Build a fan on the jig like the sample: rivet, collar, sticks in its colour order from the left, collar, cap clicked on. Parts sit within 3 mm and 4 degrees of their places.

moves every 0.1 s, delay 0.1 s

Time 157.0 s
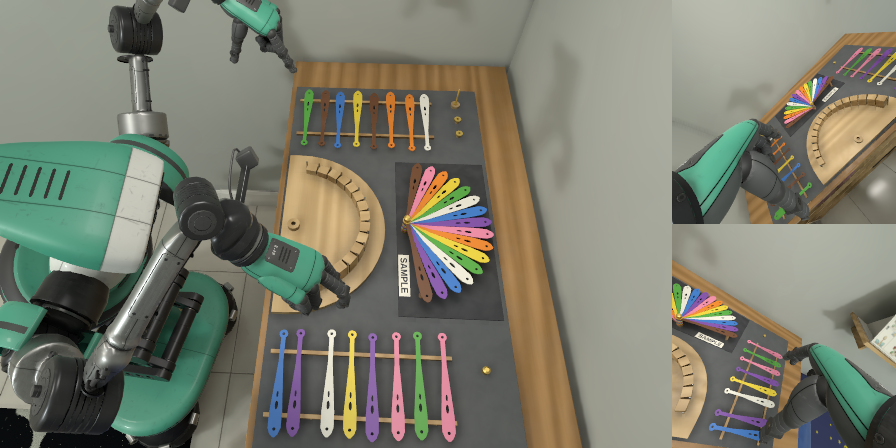C558 R485662321500600500597500477096t515488623i523606624m506606625r490539571l479538566e413670280 L463657435499600500403499524072t515512623i515394624m506456574r490460566l479461560e390666469

Rr500501495l501500495
R501503499l501501497 L502501498
Rr500500498l501500498
R501503498r500500499l500501499e499491507 L502502498e496505512
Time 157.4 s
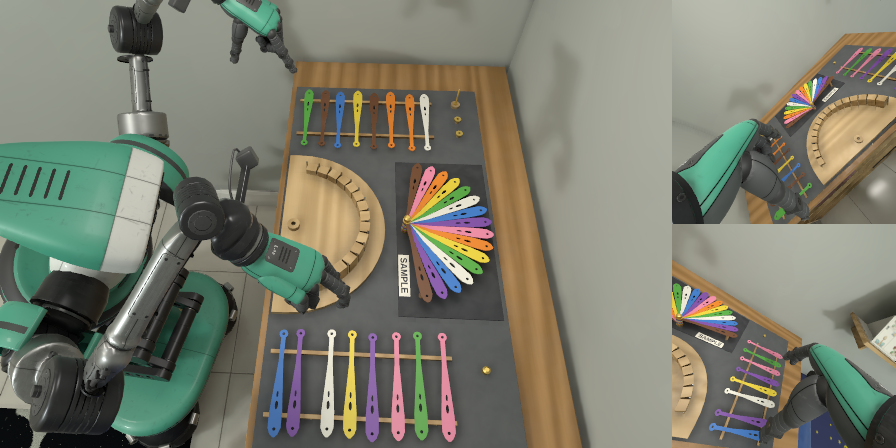C558 R485662321500600500597500477096t515488623i523606624m506606625r490540567l479538560e413670280 L463657435499600500403499524072t515512623i515394624m506456574r490460566l479461560e390666469

R501503498e498487504 Le494502515
Re497485503 Le492499518
Re497485502 Le493499518
R502504498e496483502 L502502499e492498519
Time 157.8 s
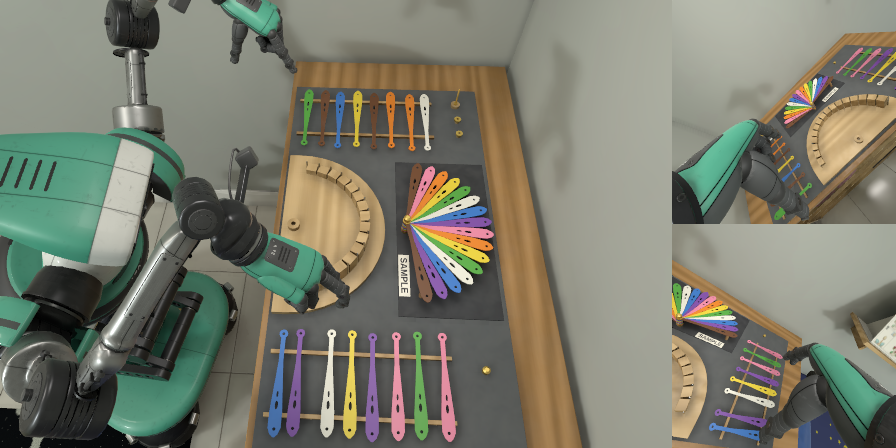C558 R485662321500600499597500477096t515488623i523606624m506606625r490540566l479539560e411667277 L463657435499600500403499524072t515512623i515394624m506456574r490460566l479461560e388663473

Re496481502 Le492497519
Re495480501 Le492496520
Re494479501 Le492496520
R501503498e494478502 Le492496520
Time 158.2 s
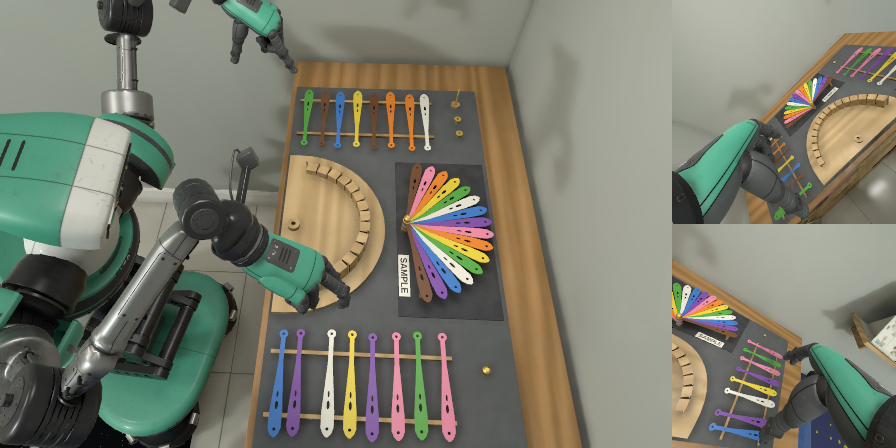C558 R485662321500600499597500477096t515488623i523606624m506606625r490540566l479539560e408661274 L463657435499600500403499524072t515512623i515394624m506456574r490460566l479461560e385657477

Re495478503 Le493496519
Re495478503 Le493497519
R501503499e495477504 L503500498e493497518
Re495477504 Le493497517
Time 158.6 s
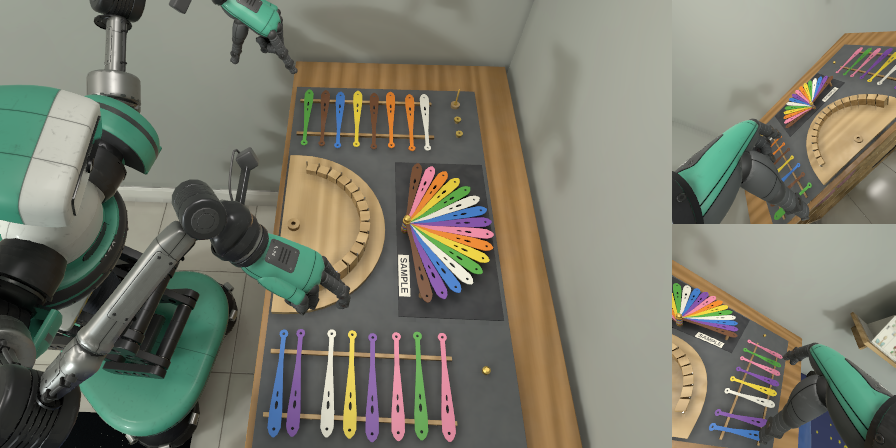C558 R486662321500600499597500477096t515488623i523606624m506606625r490540566l479539560e405654272 L463657435499600500403499524072t515512623i515394624m506456574r490460566l479461560e383650481

R500502498e495477505 Le493498517
Re495477505 L502499499e493498516
R501502499e497479506 Le493500515
R501502499e498481507 L502498498e494501513
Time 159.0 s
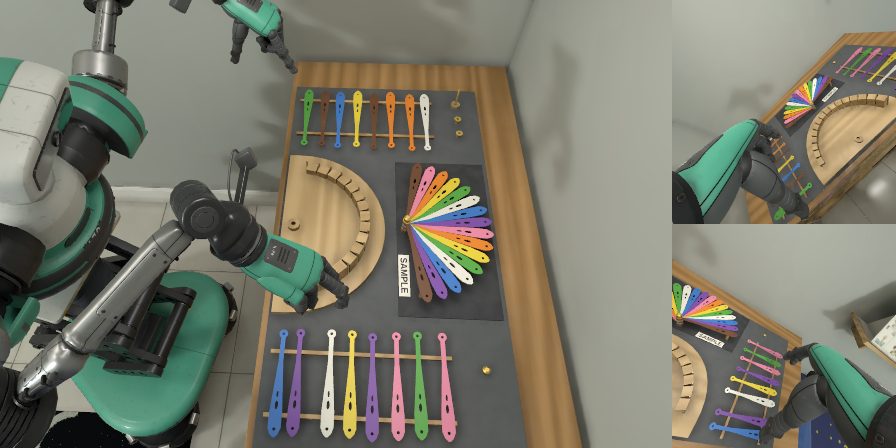C558 R485662321500600499597500477096t515488623i523606624m506606625r490540566l479539560e402647270 L463657435499600500403499524072t515512623i515394624m506456574r490460566l479461560e381643485

Re499483507 L503499498e494503511
R501501498e499485507 L504498498e494504510
Re500487508 Le494507510
R501500499 L502497498
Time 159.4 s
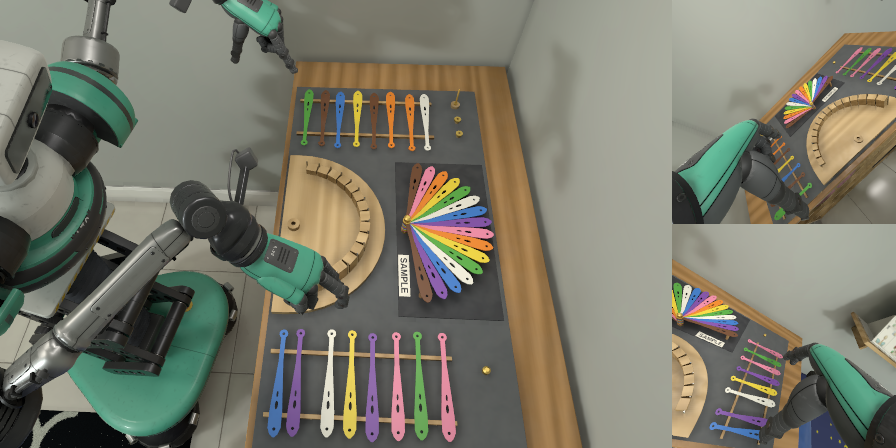C558 R485662321500600499597500477096t515488623i523606624m506606625r490540566l479539560e400643270 L463657435499600500403499524072t515512623i515394624m506456574r490460566l479461560e380639486

Re502491508 Le494511508
hold
hold
hold
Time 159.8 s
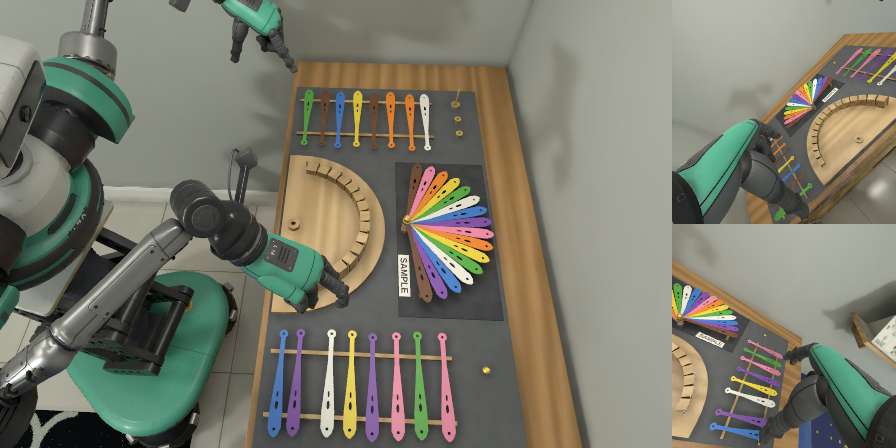C558 R485663321500600499597500477096t515488623i523606624m506606625r490540566l479539560e400642270 L463657435499600500403499524072t515512623i515394624m506456574r490460566l479461560e380639487

hold
hold
B503502502
B509507507
R502501499 B517514513
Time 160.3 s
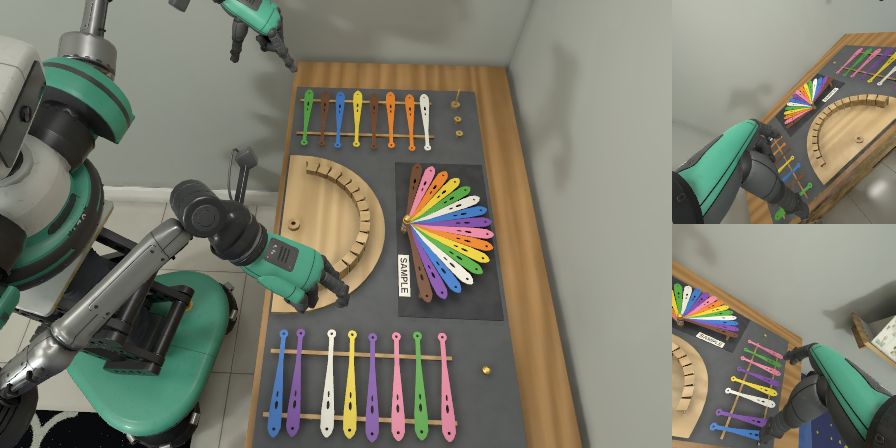C558 R486662322501600500597499477096t515488623i523606624m506606625r490540566l479539560e402642271 L463656436499600500403499523072t515512623i515394624m506456574r490460566l479461560e380639488

B525520518
B531525523
B536529527
B538531529
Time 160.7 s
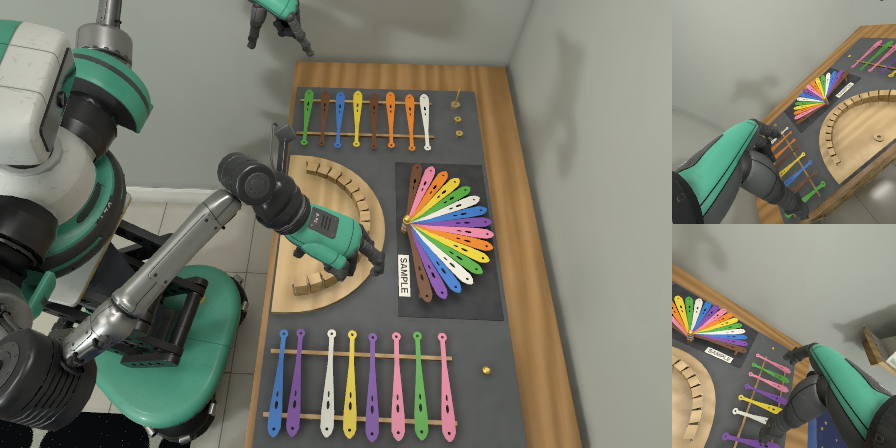C558 R504663338500600500599500484096t515488623i523606624m506606625r490540566l479539560e422642282 L474657451499600500401499517072t515512623i515394624m506456574r490460566l479461560e386639497

B539530529
L498500507 B538529528
B536530528
L496501506 B532528525
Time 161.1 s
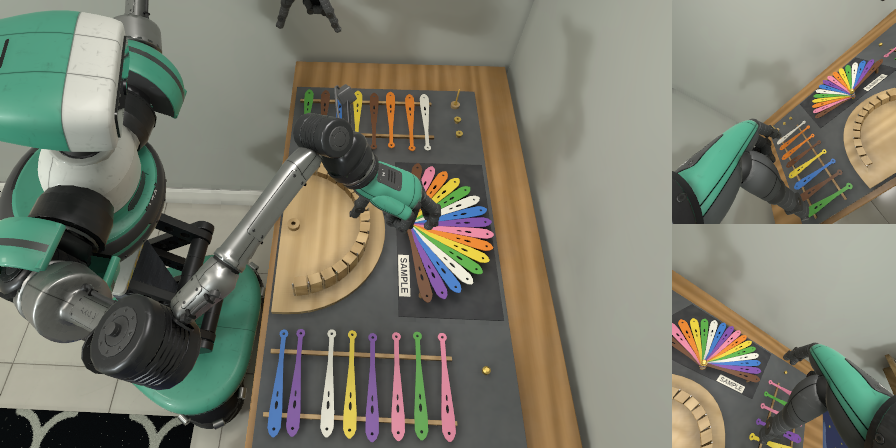C558 R524662360500600499600500492096t515488623i523606624m506606625r490540566l479539560e447641299 L485657470499600500400499509072t515512623i515394624m506456574r490460566l479461560e393642510

B527523521
B520516515
R498499494501500500500 B512509509
L496497497
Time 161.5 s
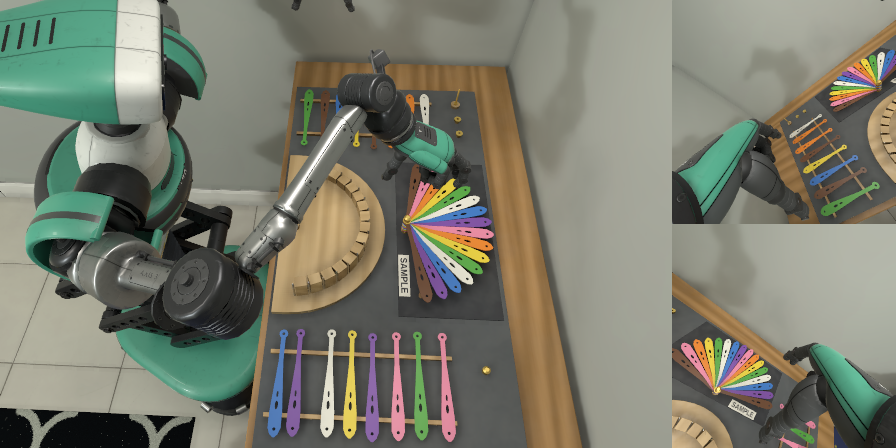C558 R536663374499600499600501496096t515488623i523606624m506606625r490540566l479539560e461641309 L491658482499600500400499504072t515512623i515394624m506456574r490460566l479461560e397643517

hold
R497498499
hold
hold
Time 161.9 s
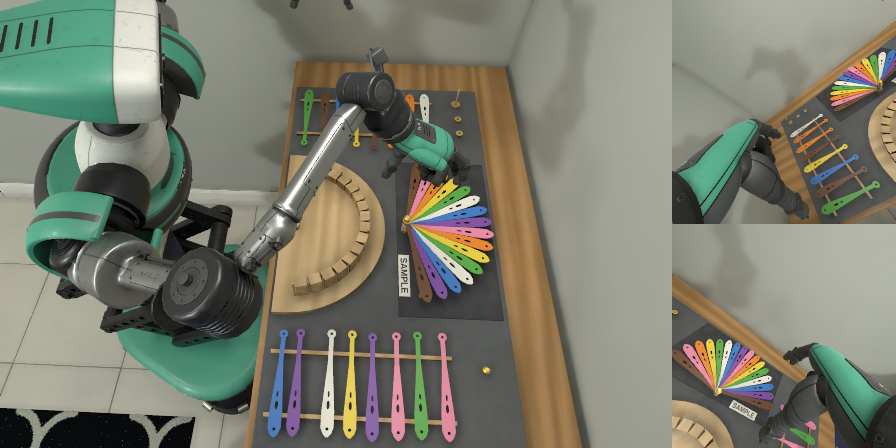C558 R534662373500600500600500496096t515488623i523606624m506606625r490540566l479539560e460641309 L490657481499600500400499504072t515512623i515394624m506456574r490460566l479461560e396643517

hold
hold
hold
hold
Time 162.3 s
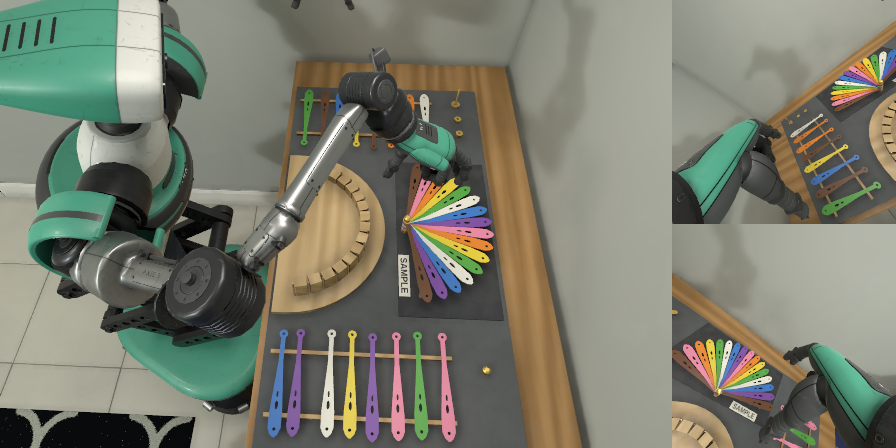C558 R535663373500600500600500497096t515488623i523606624m506606625r490540566l479539560e461641309 L490657481499600500400499504072t515512623i515394624m506456574r490460566l479461560e397643517

hold
hold
L500500501
L501500504499499500500
L504502508497497499500
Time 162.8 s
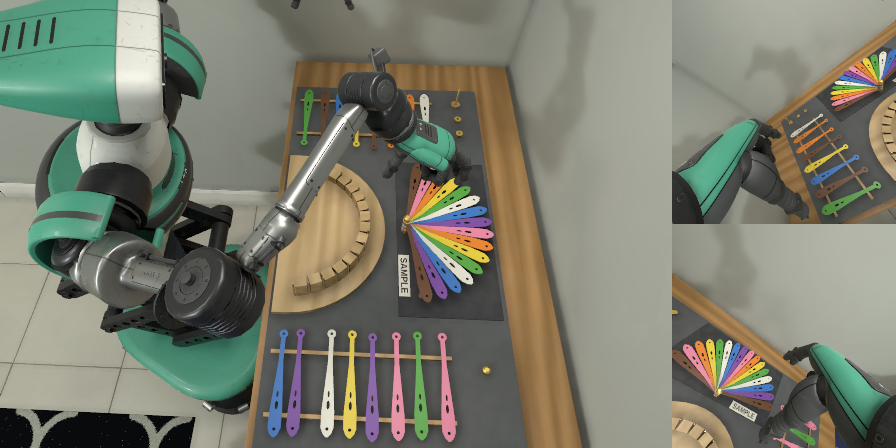C558 R535663373500600500600500497096t515488623i523606624m506606625r490540566l479539560e461641309 L491657482499600499400499504072t515512623i515394624m506456574r490460566l479461560e397643517

L508504514494495499500
L511507519493494498500e504517507
L514511522491493498500e506522508
L517515523490493499500e510524508
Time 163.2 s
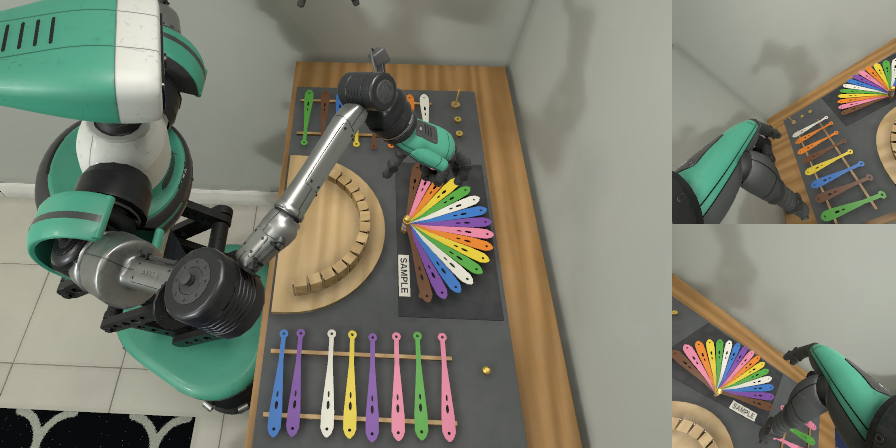C558 R535662373500600500600500497096t515488623i523606624m506606625r490540566l479539560e460641309 L495660489502599490400501495072t515512623i515394624m506456574r490460566l479461560e398649520

L521520524489492500500e512527508
L525523522489492500500e516528507
L528528518490492500500e519529506
L532532513491493501500e525528504
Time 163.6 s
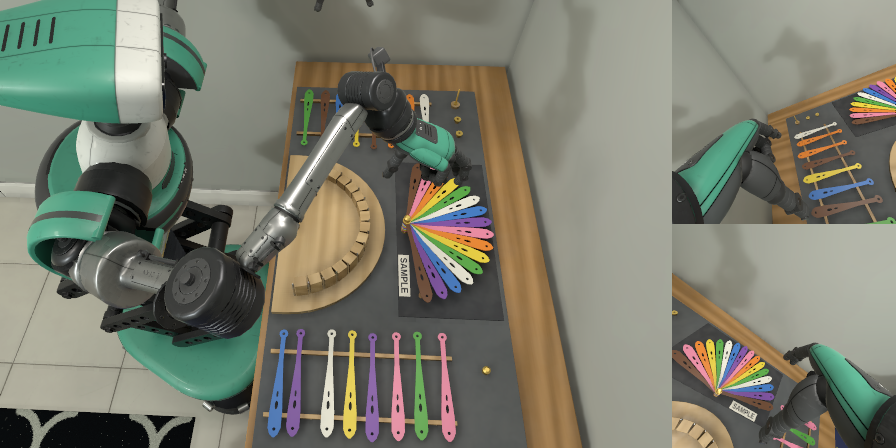C558 R535663373500600500600500497096t515488623i523606624m506606625r490540566l479539560e461641309 L505670497504597474401499484072t515512623i515394624m506456574r490460566l479461560e404661523

L535534506493494502500e529523502
L538537499495495504500e534522498
Re499499500 L540535493497496504500e536517496
L540533488500497504500e538512494
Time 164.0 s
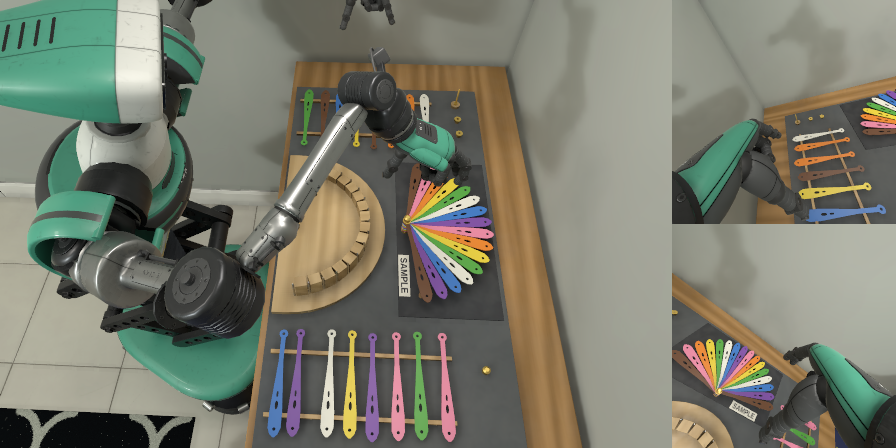C558 R535662373500600500600500497096t515488623i523606624m506606625r490540566l479539560e460641309 L520684497501594466403493478072t515512623i515394624m506456574r490460566l479461560e418670522

L539529483503497503500e537505491
L537525482506498503500e536500489
L535519482508498502500e535496487
L532514484510498501500e532492486
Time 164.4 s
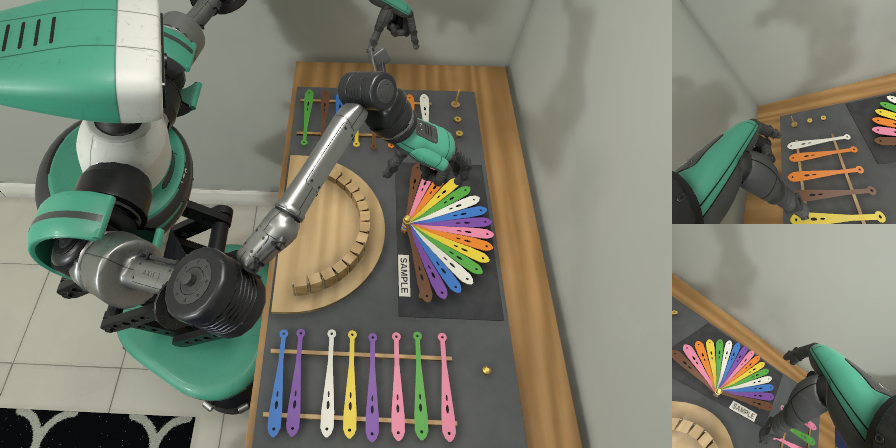C558 R535663373500600500600500497096t515488623i523606624m506606625r490540566l479539560e461641309 L535695491497596472404490475072t515512623i515394624m506456574r490460566l479461560e433670518

L529509487511498500500e528488486
L525504491512498499500e523485487
L521501494512499499500e518486488
L518497497511499498500e515485489
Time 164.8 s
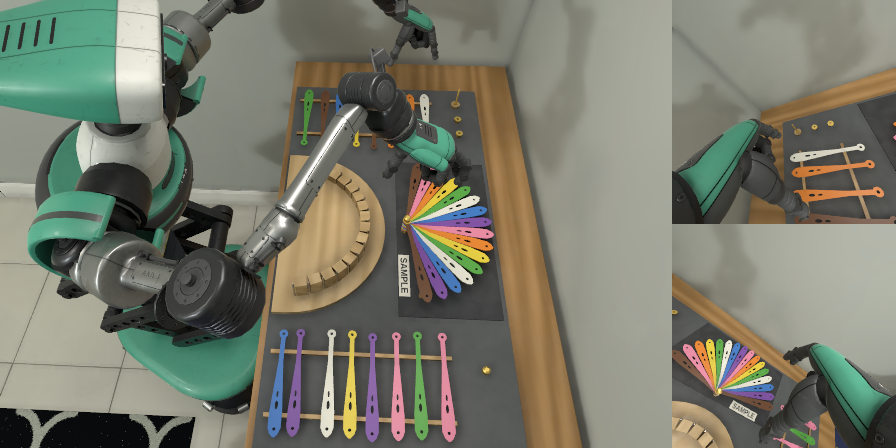C558 R535663373500600500600500497096t515488623i523606624m506606625r490540566l479539560e461641309 L546698487497599488404494471072t515512623i515394624m506456574r490460566l479461560e444665512

L515495499509499498500e513488490
L511496500508498498500e509489492
L507497500505499499500
L504497500503499499500
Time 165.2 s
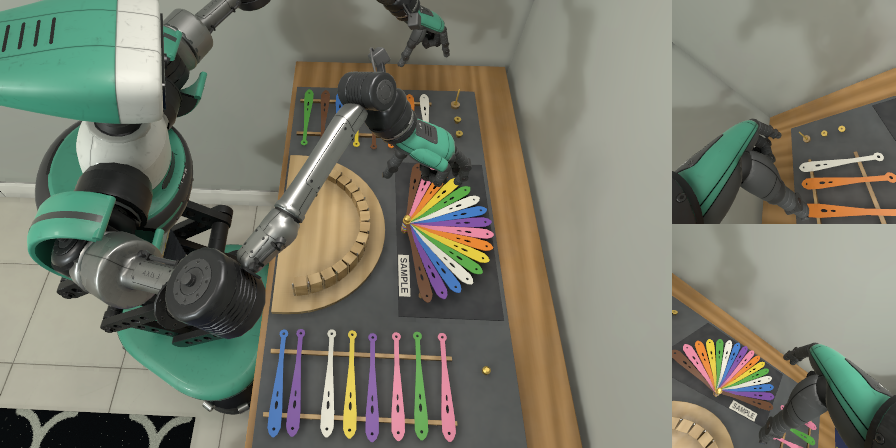C558 R535662373500600500600500497096t515488623i523606624m506606625r490540566l479539560e461641309 L551696487500600499405499469072t515512623i515394624m506456574r490460566l479461560e448660509

hold
hold
L499499501
hold
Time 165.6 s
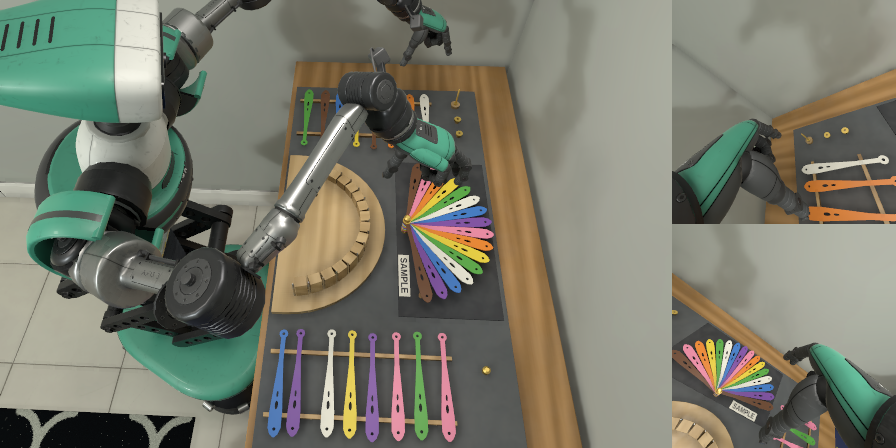C558 R535663373500600500600500497096t515488623i523606624m506606625r490540566l479539560e461641309 L551696487500600500405500469072t515512623i515394624m506456574r490460566l479461560e448660508

L499499500
R499500502502500500500
R499502506506501501500
R498503511511502503500e500502498
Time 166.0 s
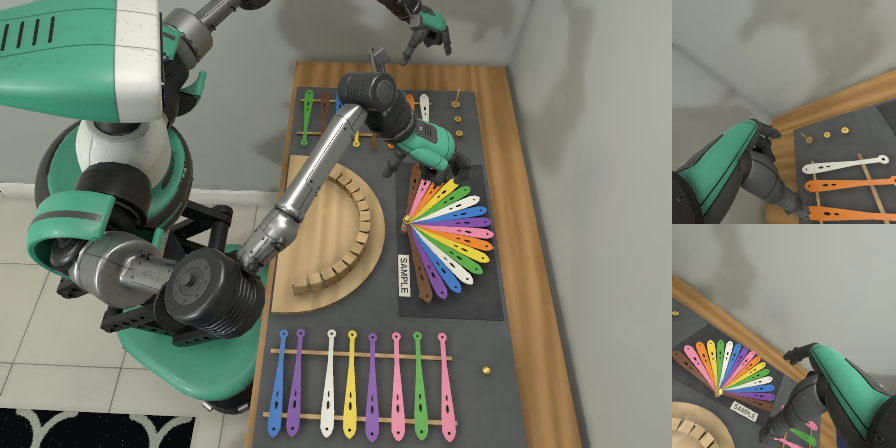C558 R534663375499600503600501496096t515488623i523606624m506606625r490540566l479539560e461642309 L551696487500600500405500469072t515512623i515394624m506456574r490460566l479461560e448660508

R497504517517503505500e499503496
R496503522522504506500e500504496
R494501527528505508500e499507492
R493497531533507511500e499509491
